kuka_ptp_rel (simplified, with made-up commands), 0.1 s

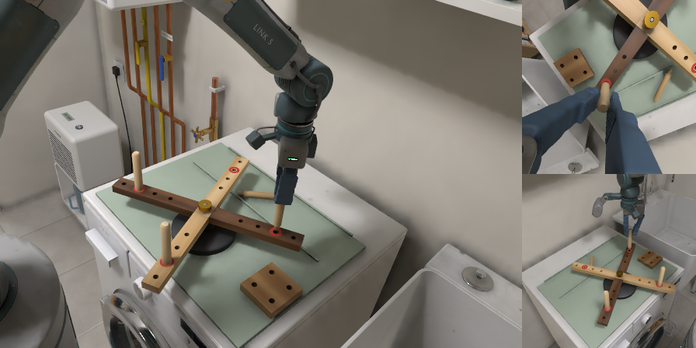R joints 23 33 98 0 49 31, 554 -222 182, 0 0 -100, 81 59 0, 16. Torso joints 255. Camera -27 -540 716, 67 43 -60, 60 -79 10

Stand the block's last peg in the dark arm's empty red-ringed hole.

PTP_REL {A1 -0.03, A2 0.20, A3 0.07, A4 0.00, A5 -0.28, A6 0.03}
GRIP(0.1)
